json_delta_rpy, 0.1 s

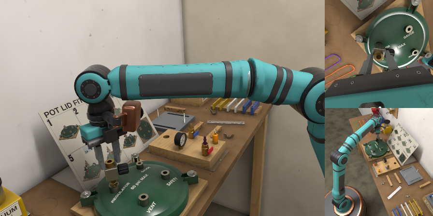R 491 644 1037, -1 1 -100, 9 -100 -1, 36. Camera -115 829 1429, 79 -48 -37, -55 -83 -8

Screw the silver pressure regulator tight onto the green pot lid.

{"arm": {"position": {"x": 0.0, "y": 0.2, "z": 0.5}, "grip": 0.00}}
